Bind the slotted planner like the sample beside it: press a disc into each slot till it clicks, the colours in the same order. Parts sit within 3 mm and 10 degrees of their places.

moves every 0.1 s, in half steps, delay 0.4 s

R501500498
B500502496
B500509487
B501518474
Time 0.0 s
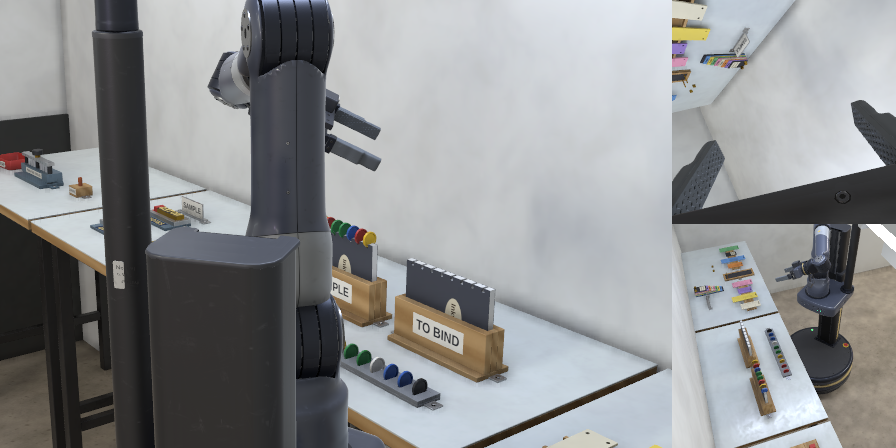C516 R516578625589545507502482598110e487527544

B502526462
B503534450
B504540441
B504545435
B505549428
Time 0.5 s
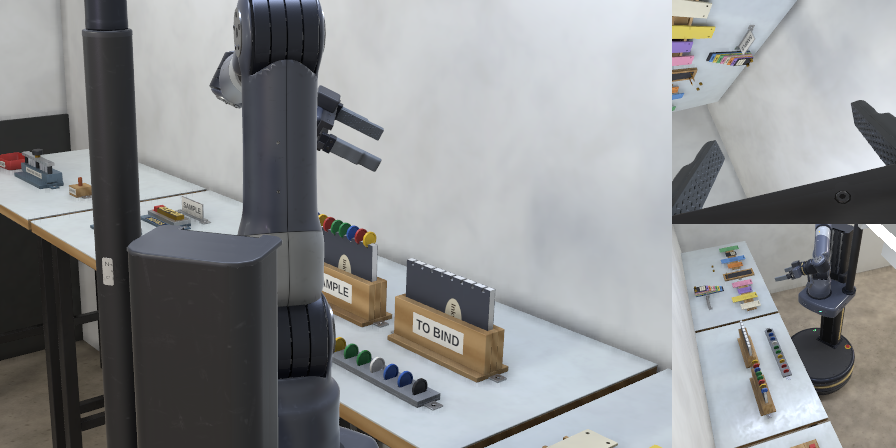C516 R517578625589545500509482598110e482527546

B506551424
B506551424
B505550425
B505547431
B504542437
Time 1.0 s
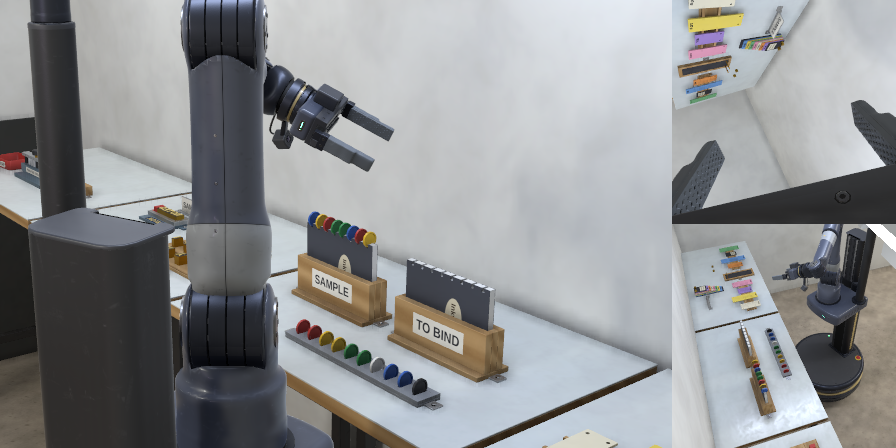C516 R518578624587545478533482593110e465527556

B504537445
B503531455
B502523466
B500514478
hold
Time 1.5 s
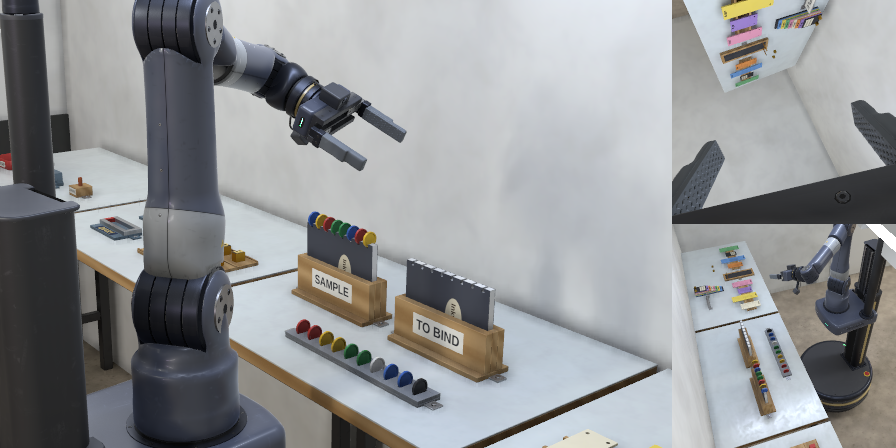C516 R519578623578545457555482581110e450527570

hold
hold
hold
hold
hold
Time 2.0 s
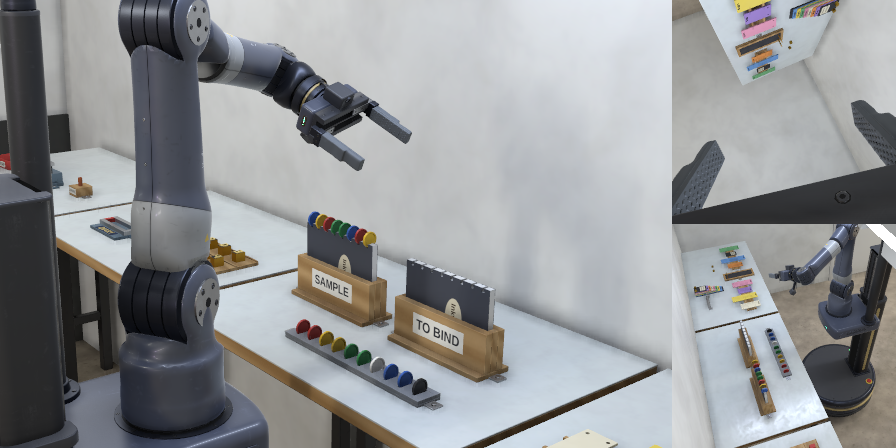C516 R519578622575545451561482577110e447527574

hold
R499506502507502499492
R496514507516504499484
R491524513525506500500
R489530517531508501486
R489532521536510501500
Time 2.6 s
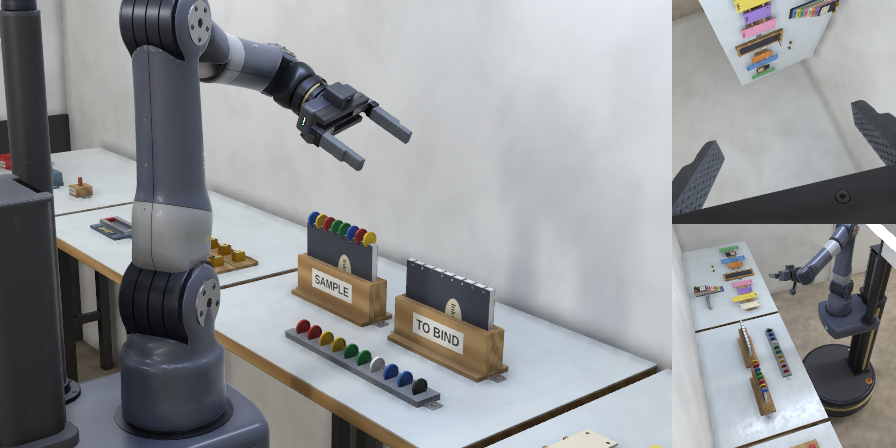C516 R519579622575545451561481577110e447527575

R488534523538512502492
R485536524537514503500
R485536524535514502492
R484534526535514502500
R484534526534516504492
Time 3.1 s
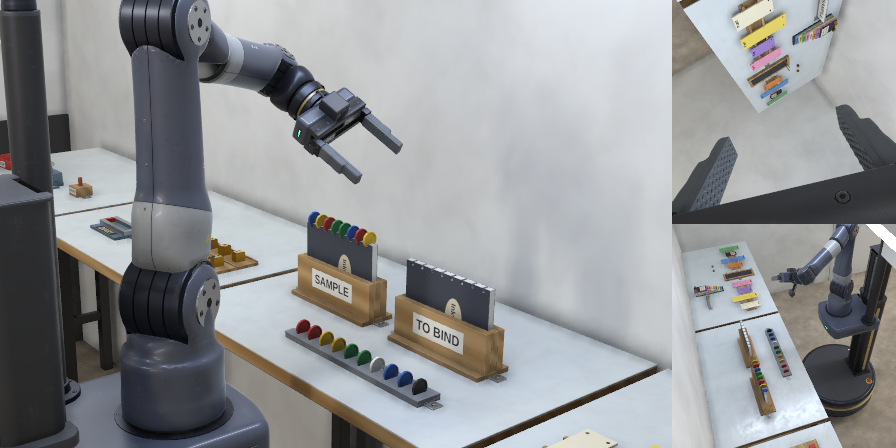C516 R516586627572557460567462564082e447527574

R483534527534518504500
R482534529536518505492
R482534529535518507500
R482532529533518506492
R482534531532520508500
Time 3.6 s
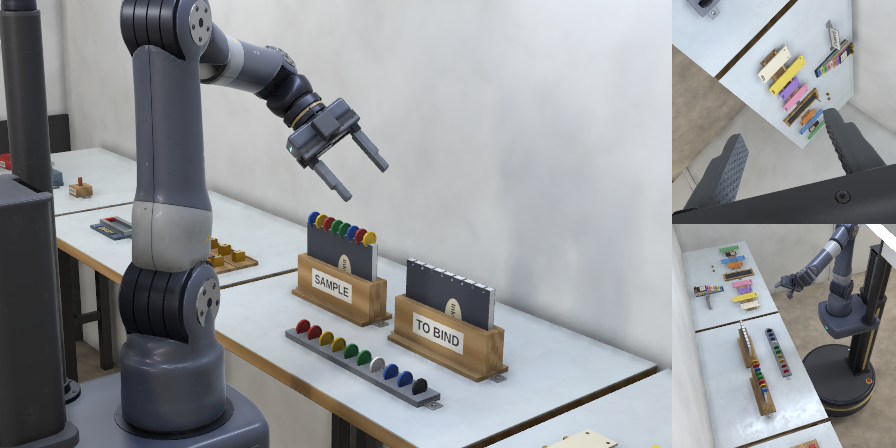C516 R512596634564571471576447538063e447527576

R482534531532522508492
R483534532529522509500
R483534532529522509491
R484536535531522510500
R484536535530524511492
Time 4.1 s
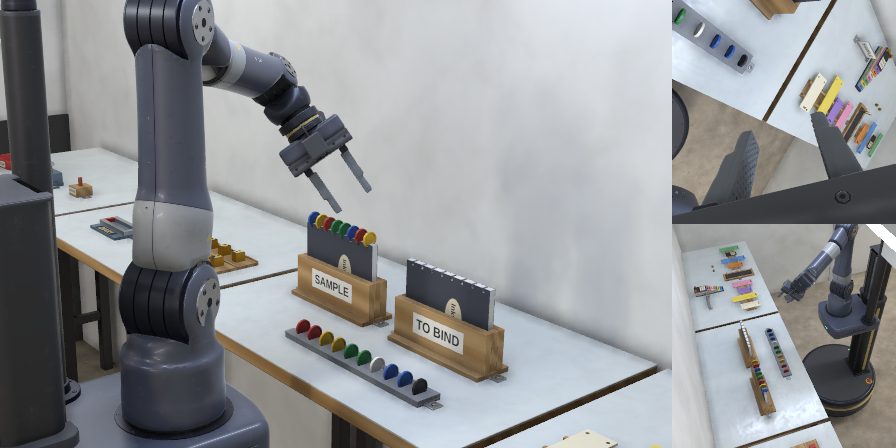C516 R507605643555582483583445506043e448527578

R485538533528524510500
R484540535528524510493
R486542536526524511500
R488546536525526513500
R489552537525528513500
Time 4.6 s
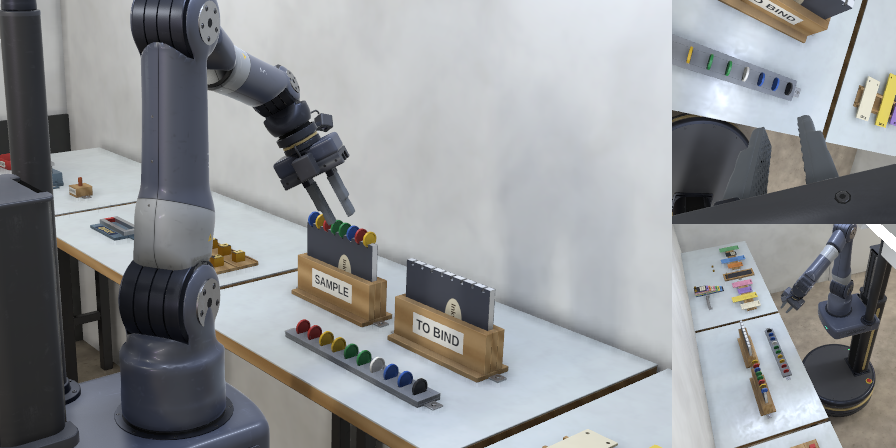C516 R503614652547588495585454476023e450528581

R492558537525528513500
R497566537525526513500
R499576536524526515500
R501590532520526513500
R504600527517522511500
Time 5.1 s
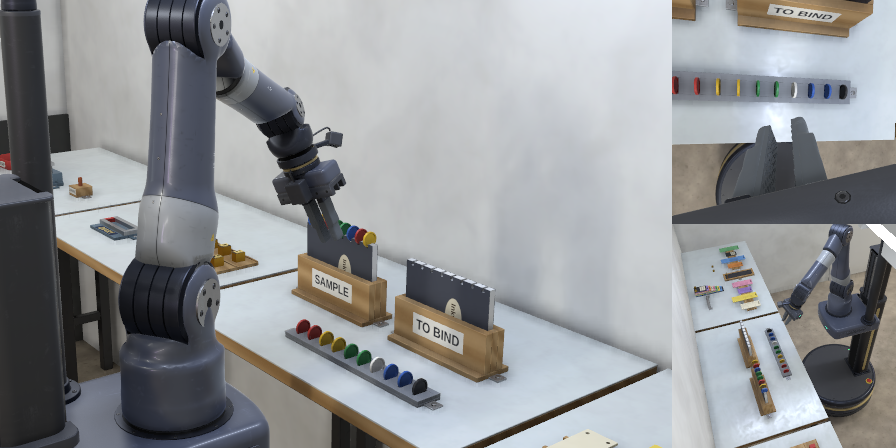C516 R499628663536593507578474443016e453530591

R504604518513514509500
R507596508509508509500
R504572500506504505500
R502548496503502504500
R502520496
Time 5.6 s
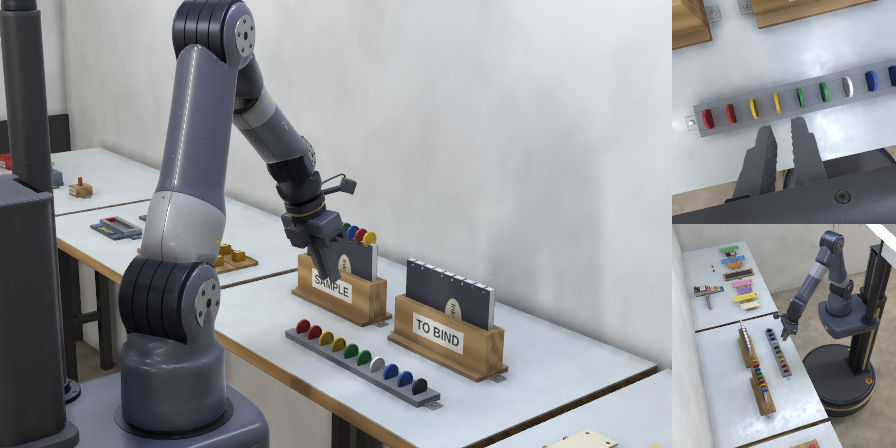C516 R499652672527595517564495424016e462537609

R501506498
hold
hold
hold
hold
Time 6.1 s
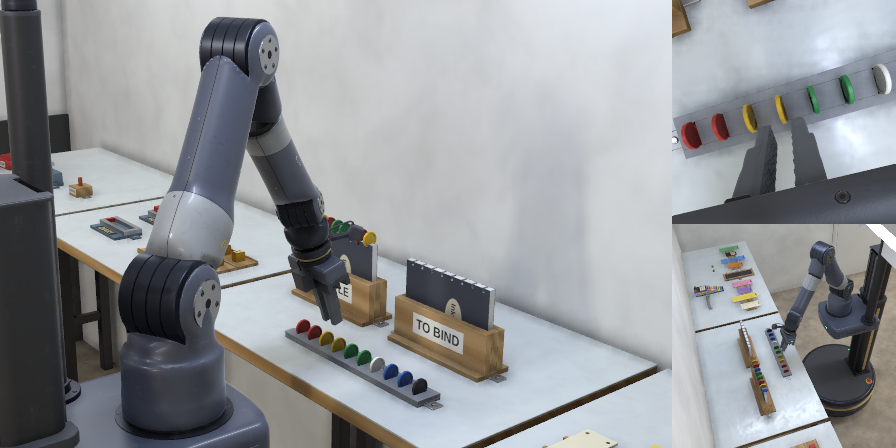C516 R500667673524595519562500422016e466542616

R500498496
hold
R502498496
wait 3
R511514506502500501500
R521530511504502502500
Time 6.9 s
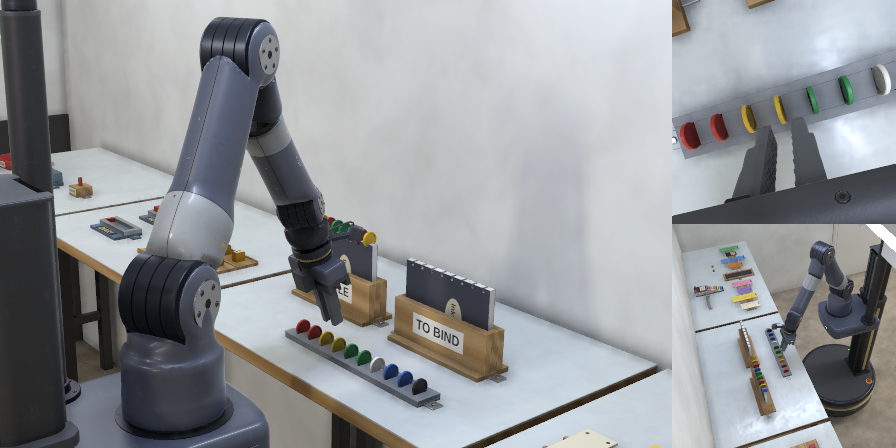C516 R500667672524595519562500422016e466542616

R520538513
R513536509
R509532505
R507526504
R505520503
R505514503
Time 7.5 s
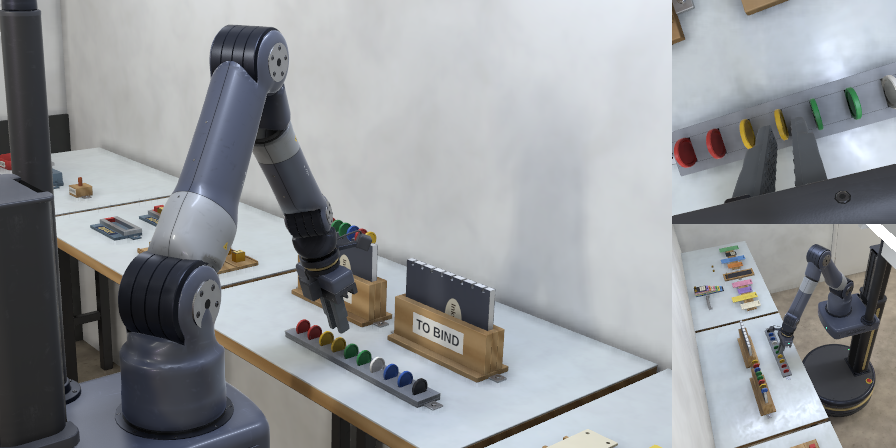C516 R503674675524595520561502421016e471547622

R503510499
R501504498
hold
R500498500501500498485
hold
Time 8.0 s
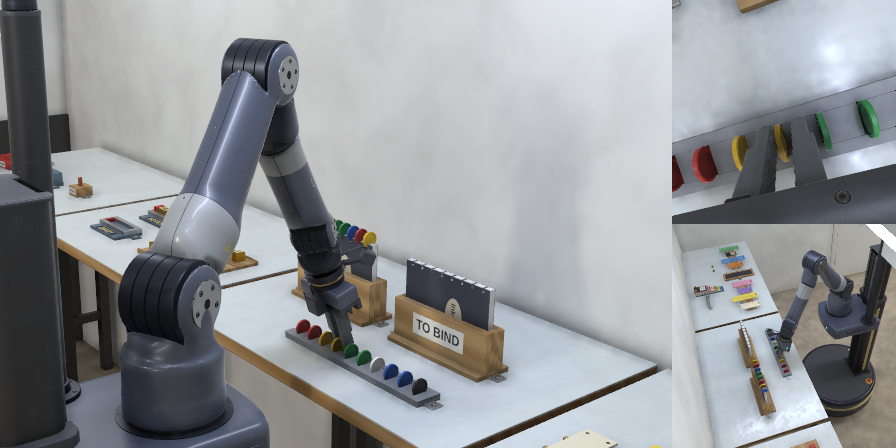C516 R505680676524595520561502421016e473551626

R499500497500500500500
hold
hold
hold
R505480491
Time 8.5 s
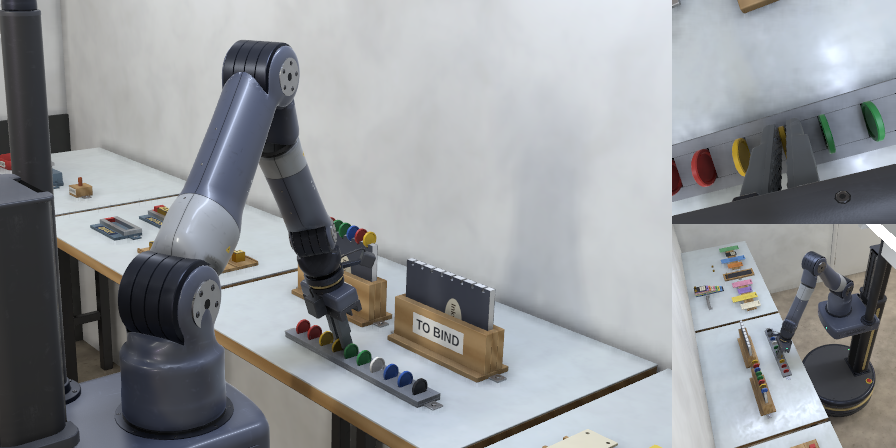C516 R505680677524595521562502421005e473551626

R507458490
R516432486
R524416483
R539414478501500498500
R554416470
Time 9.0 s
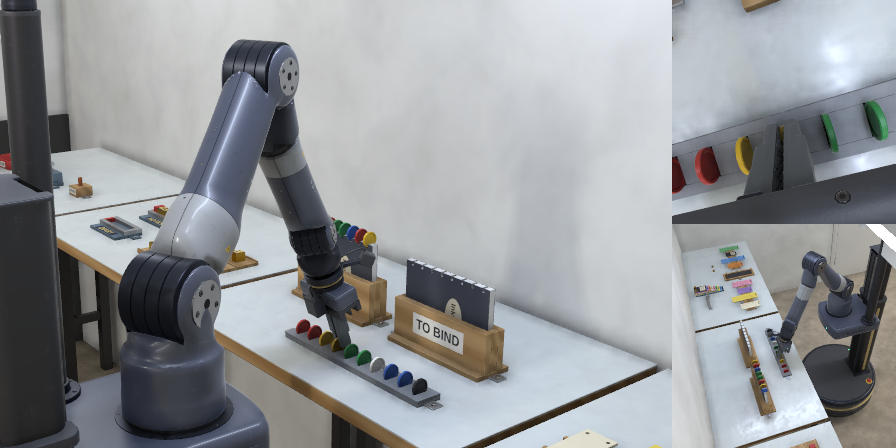C516 R505678677524595521562502421004e472548623

R568424466501500498500
R575434465
R583442462499500497500
R585448463
R591452464501502498500
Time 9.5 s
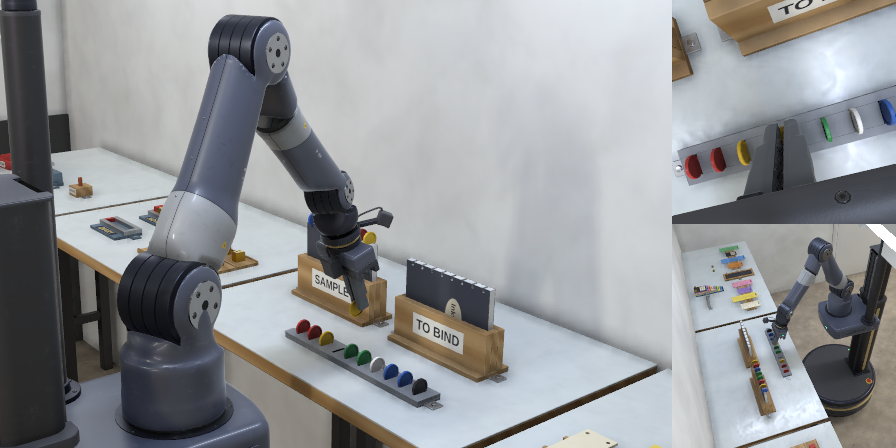C516 R514658672525595521561502421004e470540610

R592458467501502498500
R599464471500500496500
R598472477
R594484488
R588494501501500498500
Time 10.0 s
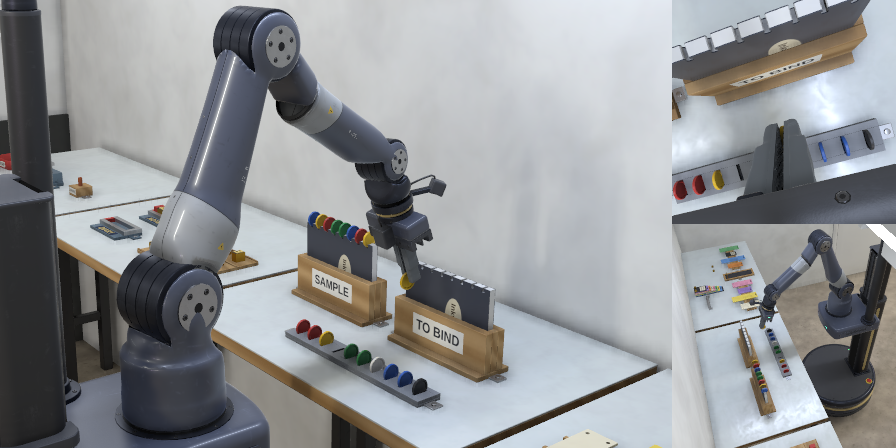C516 R539641662526594522561501421004e476537599

R565506509
R539512511
R516508508
hold
hold
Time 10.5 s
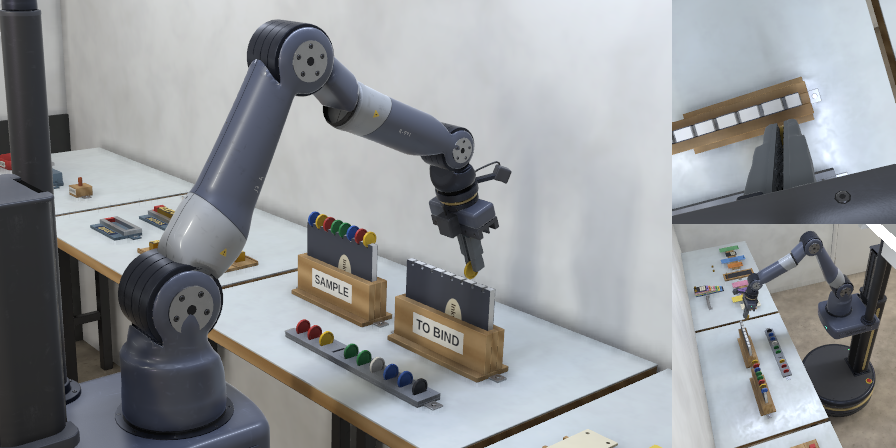C516 R565636659527594522562501421004e488544601

hold
hold
hold
hold
R498498499
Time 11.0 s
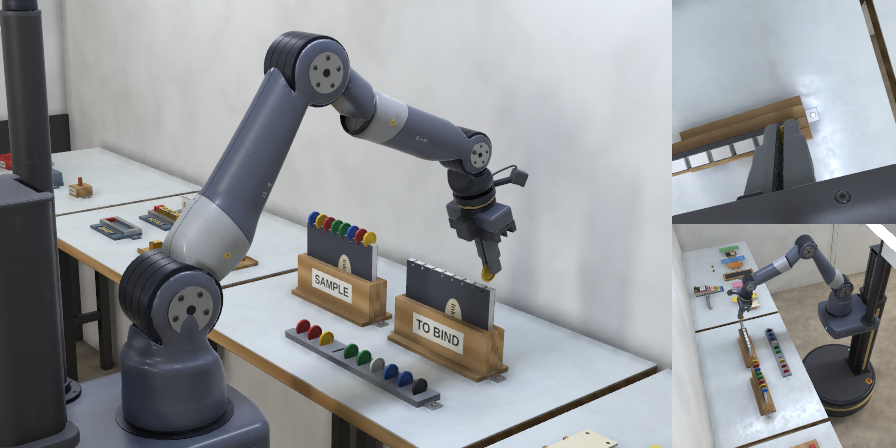C516 R568638661528593522562500421004e490545602

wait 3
R496510507500498500500
R497520514500496500500
R498520512
R498514504
R499512497
R497512496
R498516499
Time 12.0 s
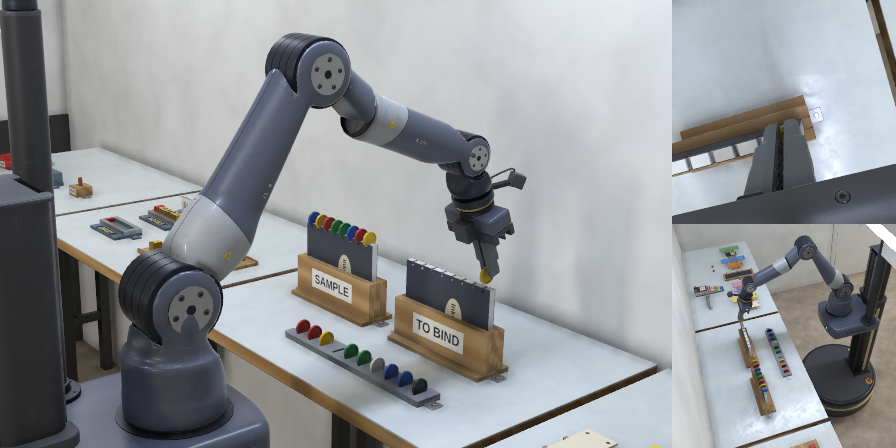C516 R568641663527594522563500422004e492547604

R498514499
R498516499
hold
R498510499
R498502499
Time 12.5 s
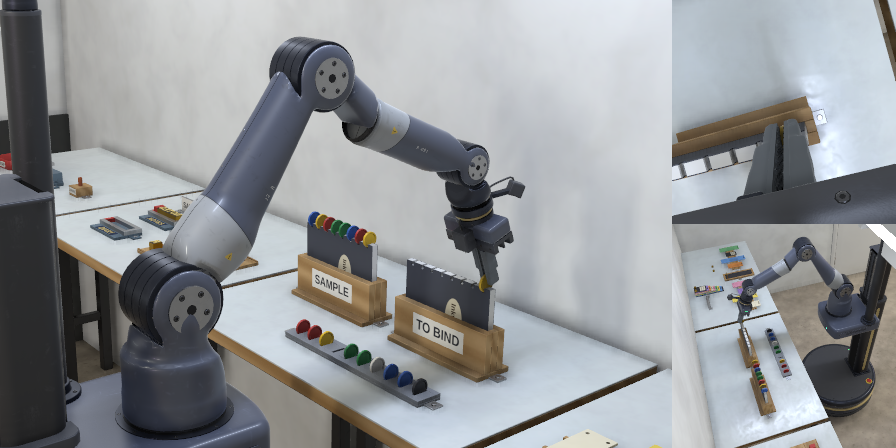C516 R568644663528593523563500422004e492548605

R498498499
R498492499
hold
hold
hold
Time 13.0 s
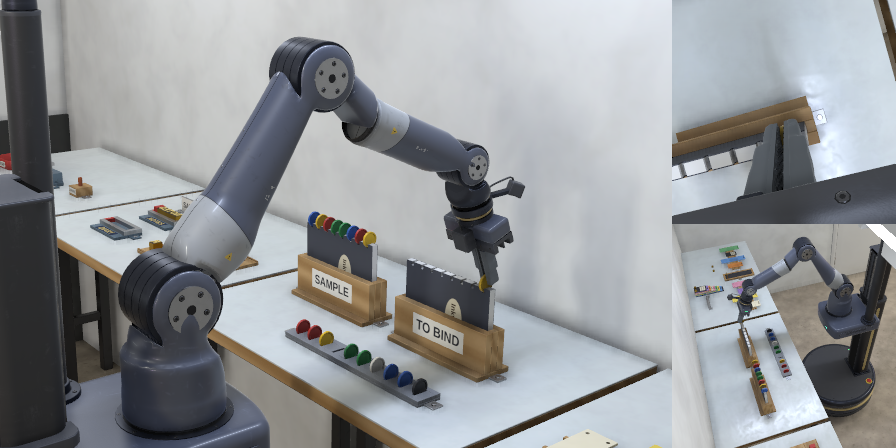C516 R568644663527594522563500422004e492548605

R501498498
R501502498502500501512
hold
R498500499
hold
hold
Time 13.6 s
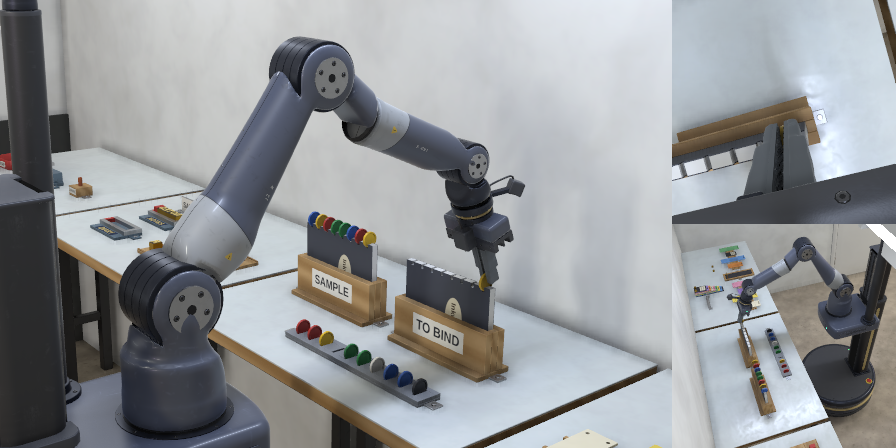C516 R568643663527594522563500422006e492548605

hold
R489486492
R475474487
R446472487
R421482492
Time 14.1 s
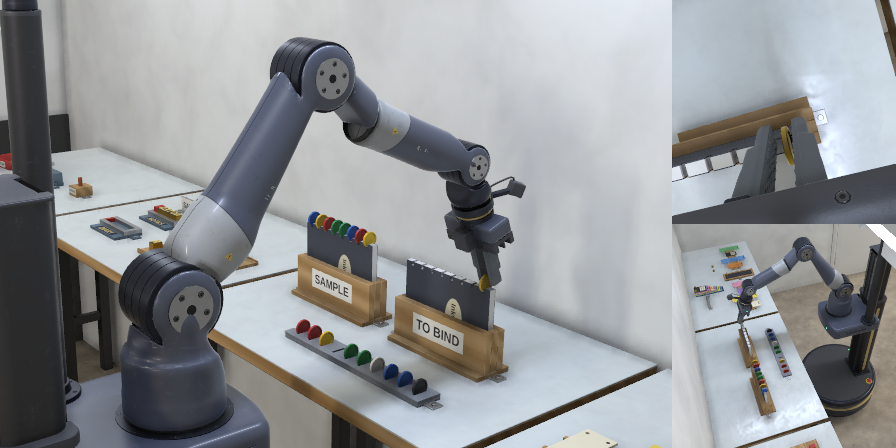C516 R568644663527594523563501422016e492548605

R404496502497500501500
R399510512
R399520520
R401524525
R404526529499500502500
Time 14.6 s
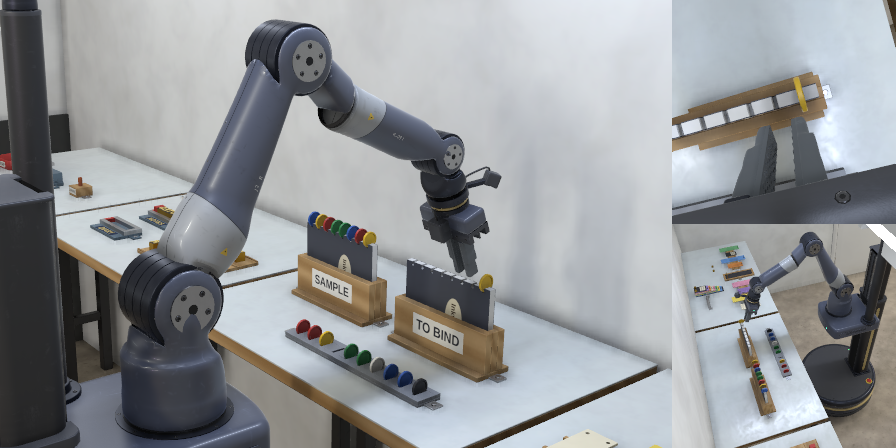C516 R552639662527594522563500422016e481540601

R404530533
R407534535
R410536534
R412538535501500503500
R414542539
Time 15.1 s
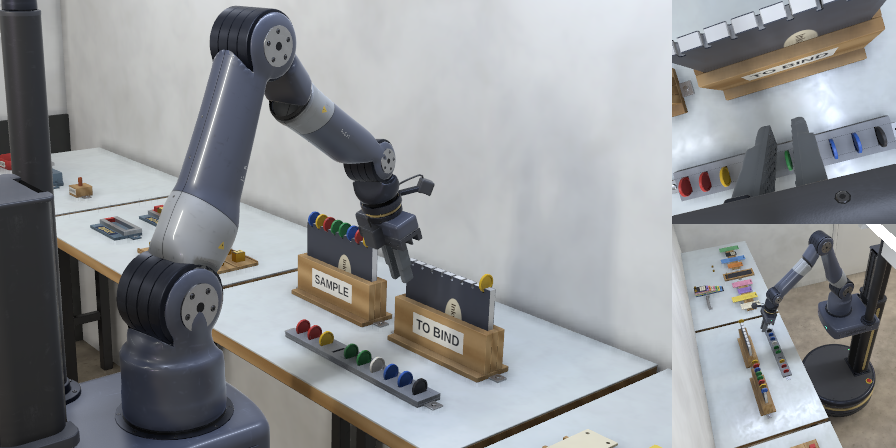C516 R525646669527594521563500422016e470537603

R417546542499500502500
R421550542
R434554540
R447558536
R469548524
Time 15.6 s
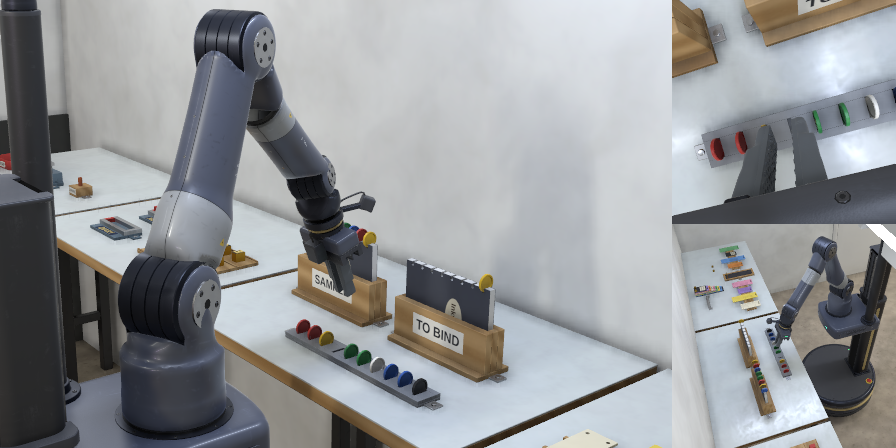C516 R500658680526594520563500422016e464540614

R488536514
R500518504
hold
hold
hold
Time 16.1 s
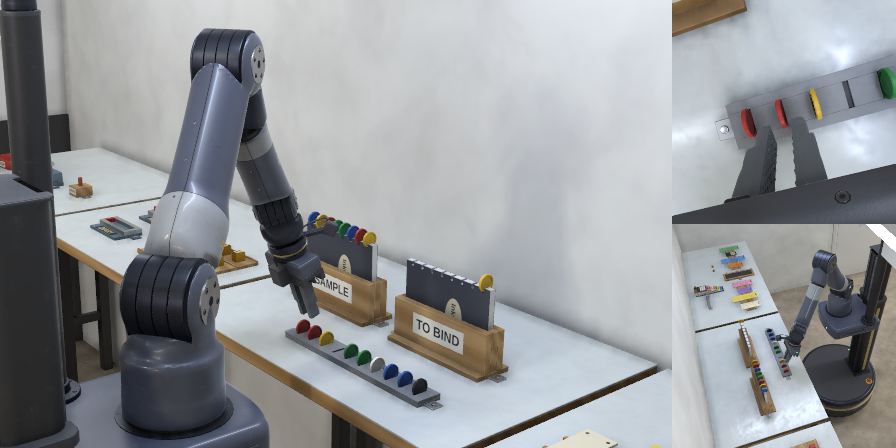C516 R489671688526594520563500422016e461548626

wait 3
R501498498
hold
R502498496
hold
R501498498
R502506501
R504518502
R508526502
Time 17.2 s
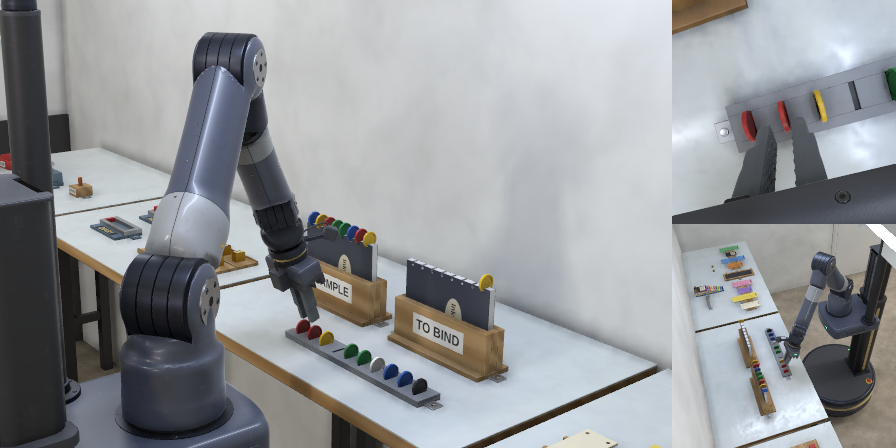C516 R489672688526595520563500422016e461548627

R508528502
R505524503
R505518503
R504512502
R503506499
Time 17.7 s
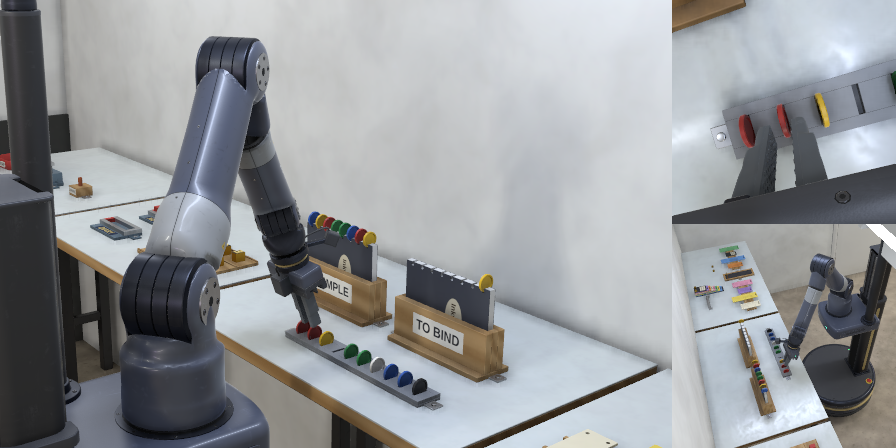C516 R490676689526595520563500422016e463551630

R501502498
hold
R501500498499500502484
hold
R499498497
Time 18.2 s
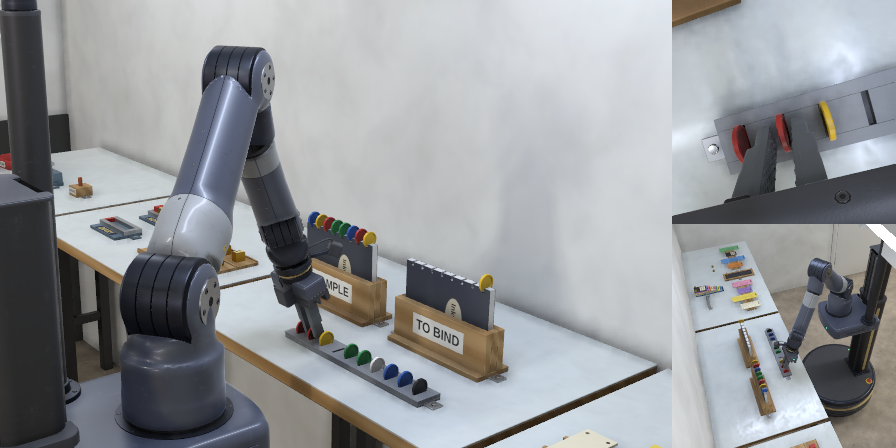C516 R491680690526594520563500422016e464554633

hold
hold
hold
R502480496
R505460496
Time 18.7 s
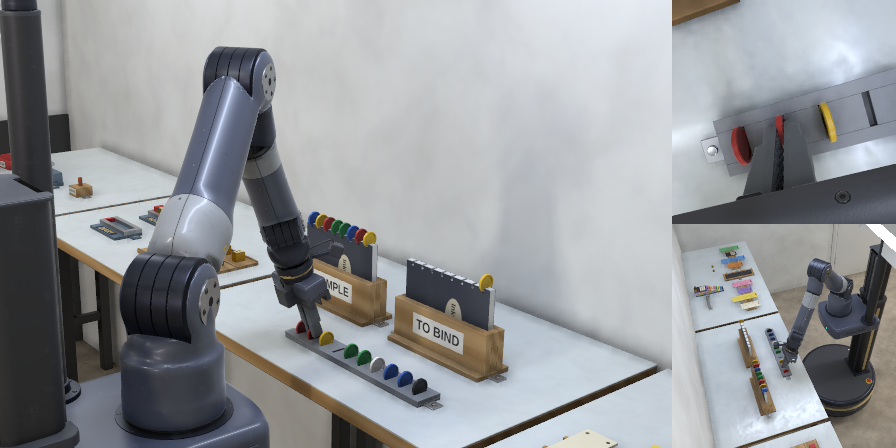C516 R491681690525595520563500422004e464554633

R512436490503500499500
R524422483
R541416474
R554422465
R566430460
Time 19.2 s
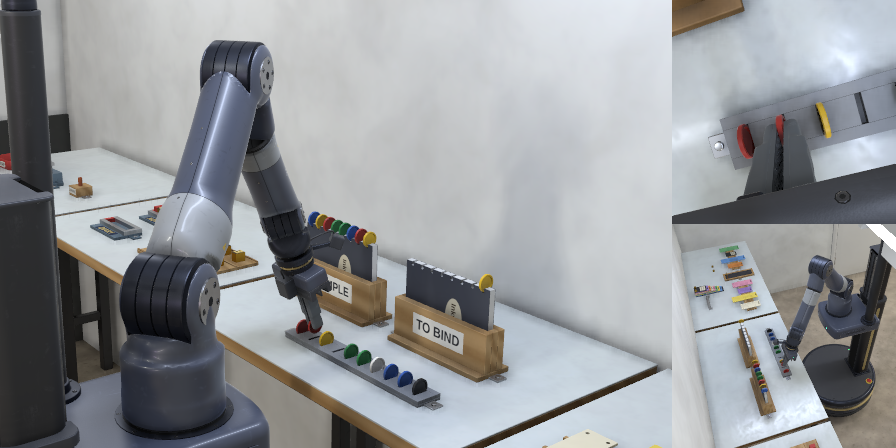C516 R492673689525595521563500422004e463549628

R574440458499500497500
R581446457
R584452456501500498500
R586456457
R585460459
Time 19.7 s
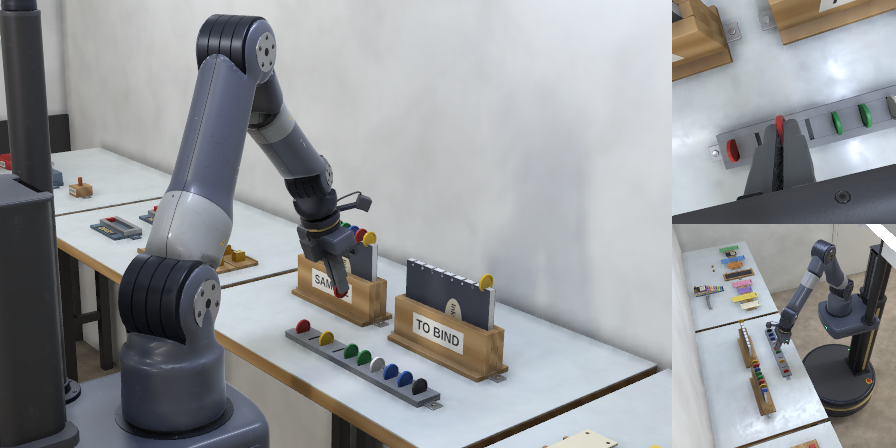C516 R508653681525594521563500422004e466539612

R588464461
R594468463501500498500
R596474467
R596478471
R592488483
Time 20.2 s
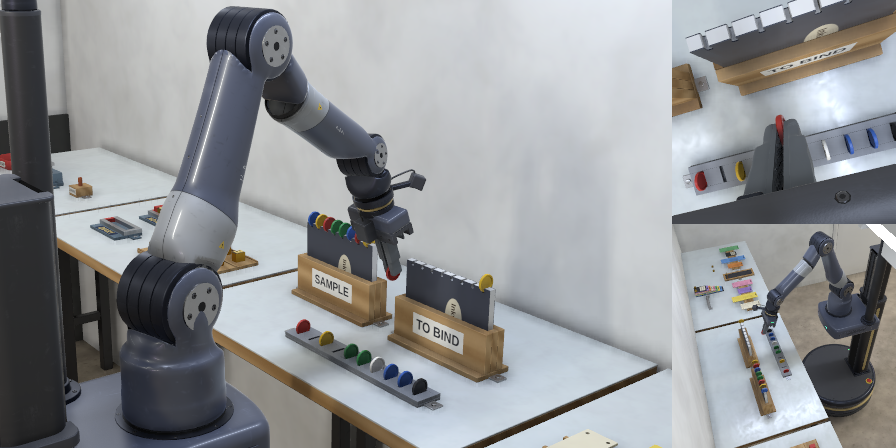C516 R531641670526594522563501423004e472537603

R586496495501500498500
R562508507
R535512511
R514508507
R504502500
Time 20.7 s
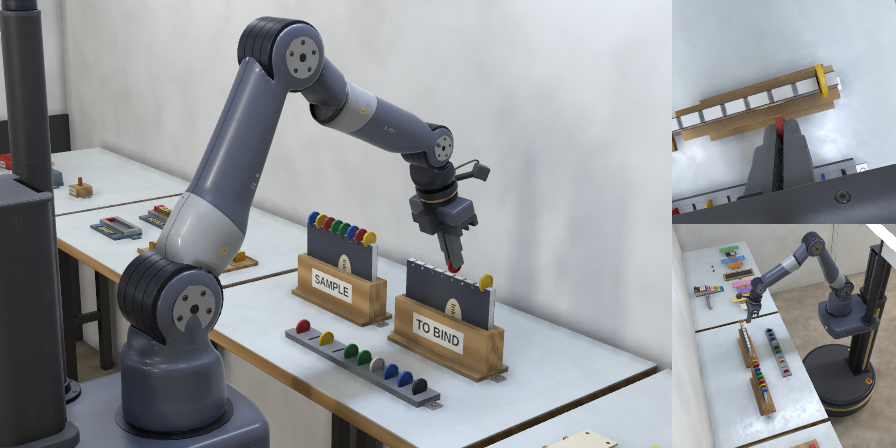C516 R557637665526594522563501423004e484542603

hold
hold
R498498499
hold
R496498498
R496498500
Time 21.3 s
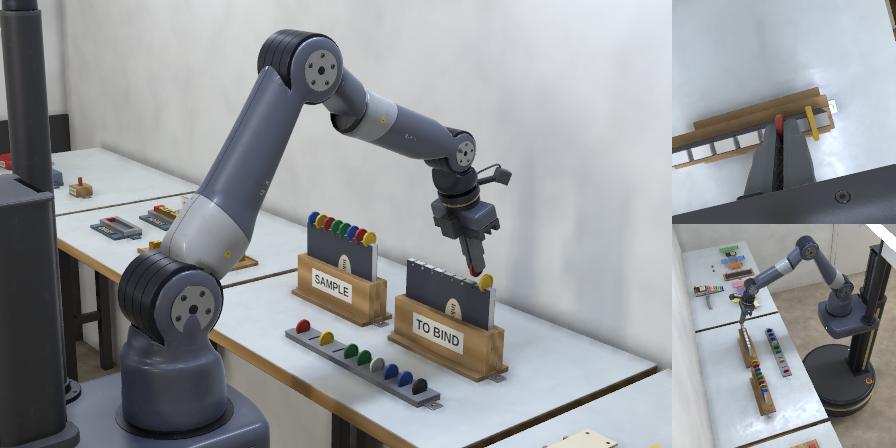C516 R562639666527594523563500423004e488545605

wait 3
R499508497
R499516497
R499516497501500498500
R498512499
R498512499
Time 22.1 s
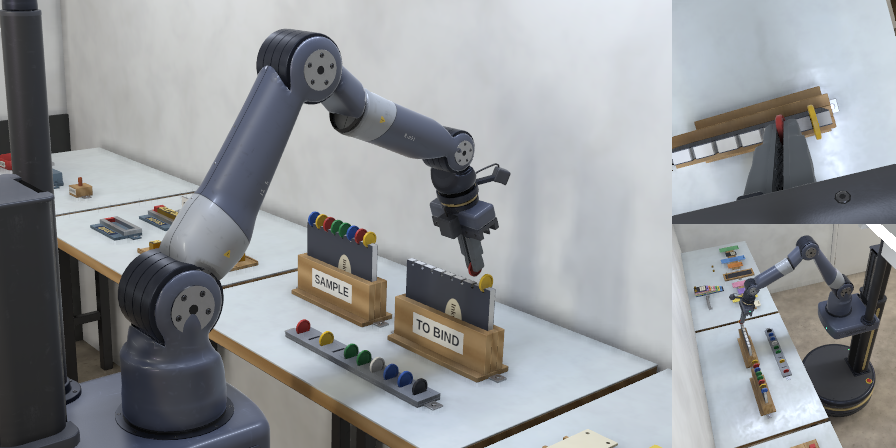C516 R562639667527594523563500423004e488545605

R499514497
R499518497
R500522500
hold
hold
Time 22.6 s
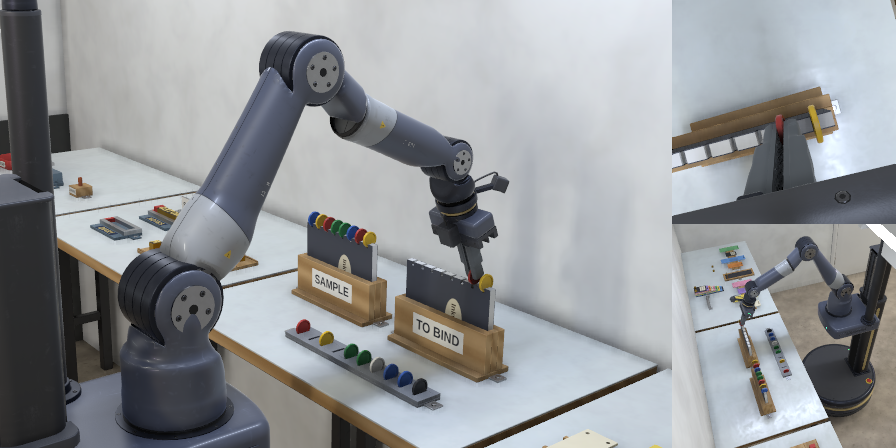C516 R562643667528593523563500423004e489546606

R498508499
R498502499
R498496499
R498490499
hold
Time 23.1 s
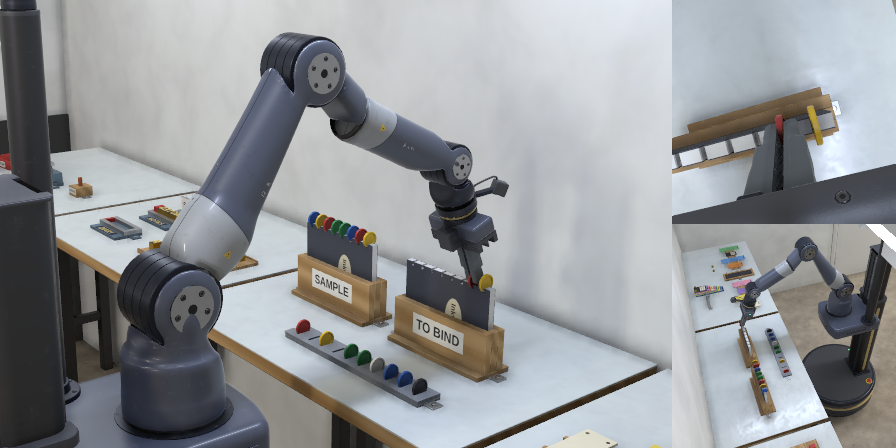C516 R562644667528593523563500423004e489546606

hold
hold
R499498497
R499502497502500501512
hold
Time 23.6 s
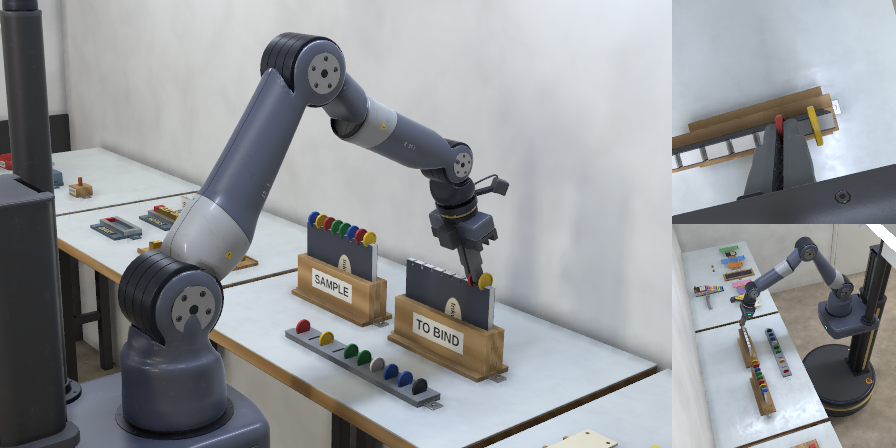C516 R562643667528593523563500423004e489546606

hold
hold
hold
hold
R491486491
R478474482
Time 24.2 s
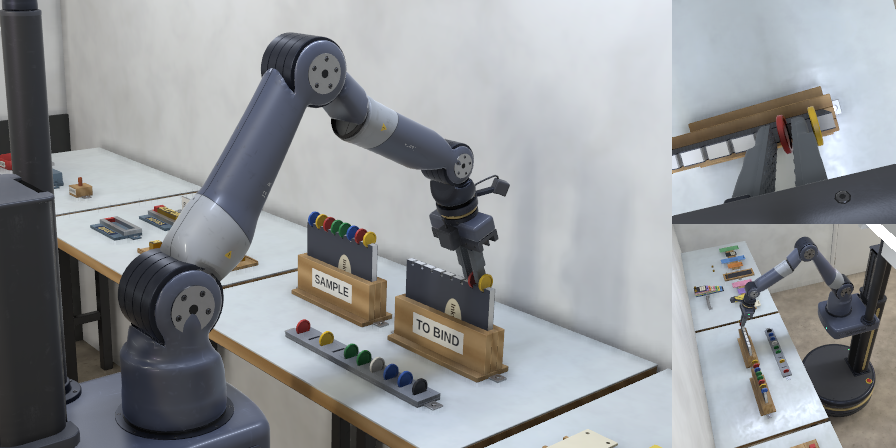C516 R562644667527593523563501423016e489546606

R456474463497502501500
R437486449496502503500
R425506440498500504500
R421528436498500504500
R426546439
R432558444498500504500
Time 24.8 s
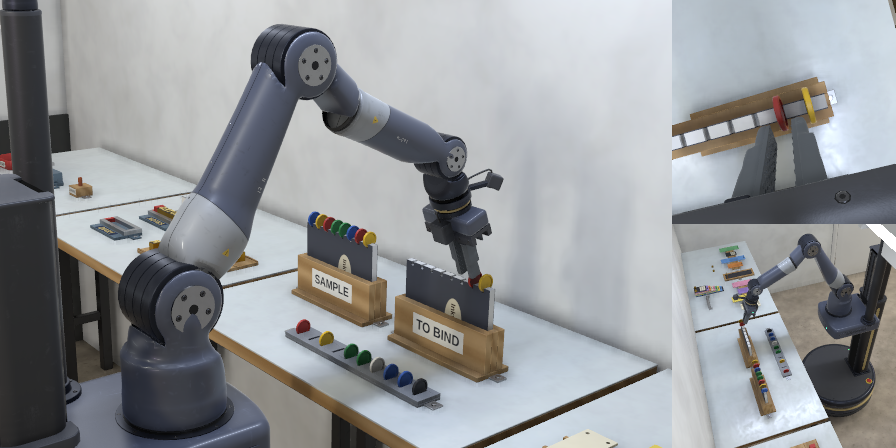C516 R555640661527594522563500422016e482540600

R440568451
R446576456496500503500
R459580467
R473580479
R489564490
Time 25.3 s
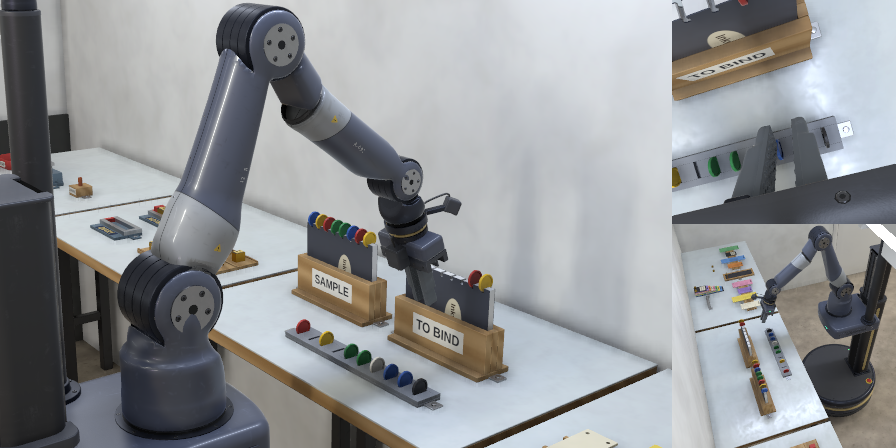C516 R536651645525595521563501422016e475535595

R499544497
R500520500
hold
hold
R501498498
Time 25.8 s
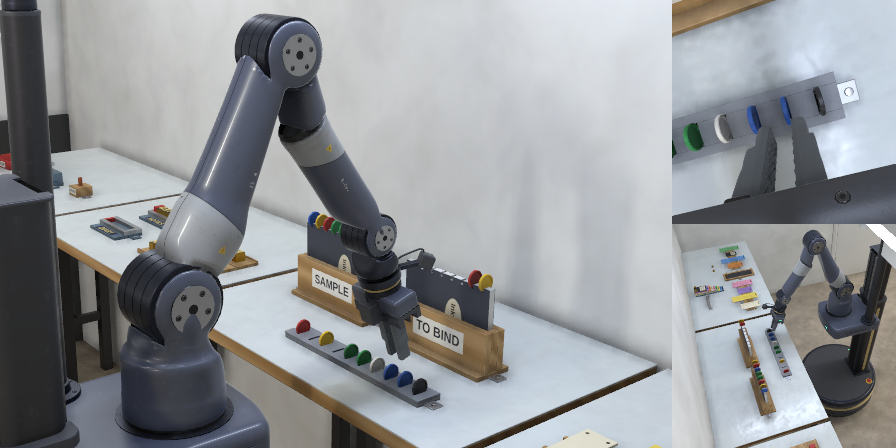C516 R528671639524595519563500422016e483541601

R503500499
R506512501
R510522503
R509526505
R507526504
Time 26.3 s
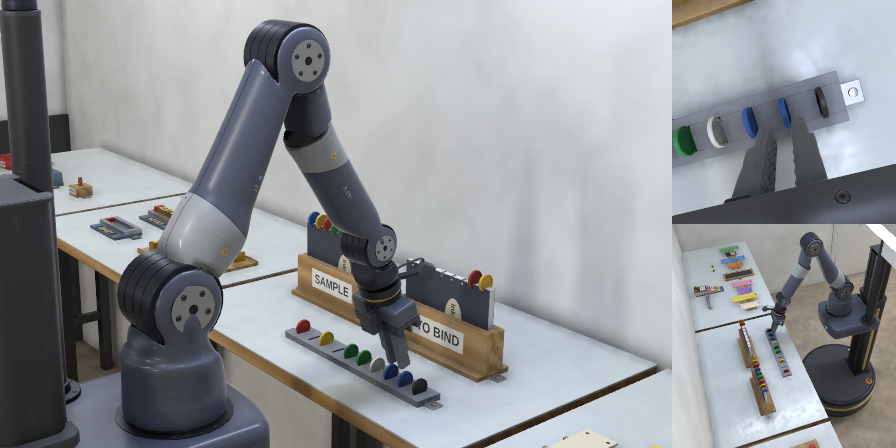C516 R528672639524595519563500422016e484542602

R505522503
R504516502
R502508501
R502504501
hold
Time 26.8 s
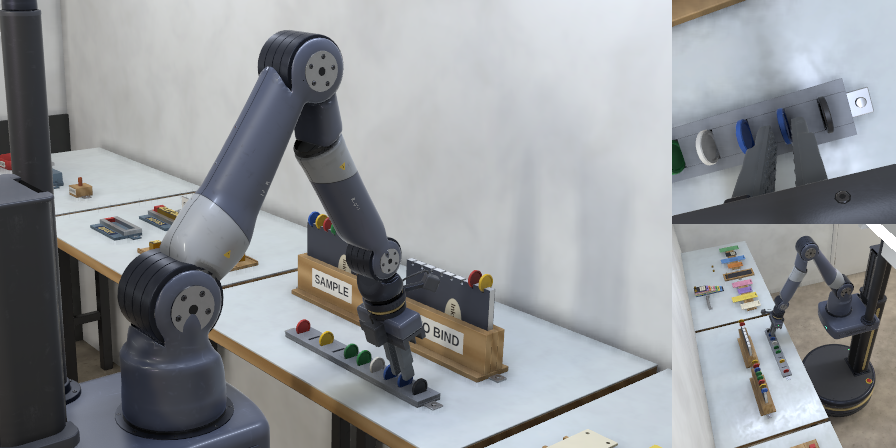C516 R531679641524595519563500422016e489546606

hold
R499498497500500500484
hold
hold
R500500500
